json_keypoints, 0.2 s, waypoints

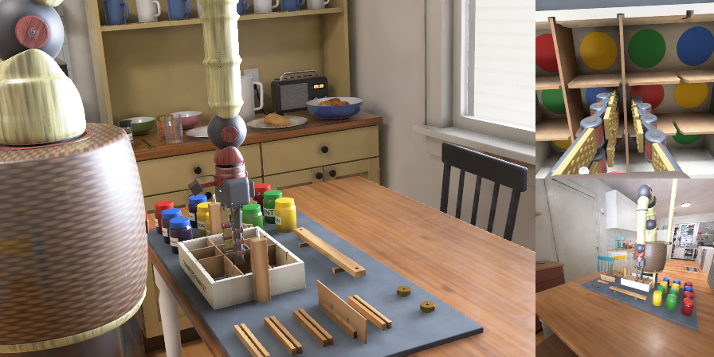R 387 119 67, 0 -1 -100, 19 -98 1, 16. Camera 224 -1235 608, 17 95 -26, 98 -20 -7
{"arm": {"points": [387.3, 119.8, 187.2, 383.4, 136.4, 67.1, 390.2, 101.1, 67.4]}}

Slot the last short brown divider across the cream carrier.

{"arm": {"points": [386.8, 119.6, 195.9, 382.8, 136.5, 75.8, 389.6, 101.1, 76.0]}}
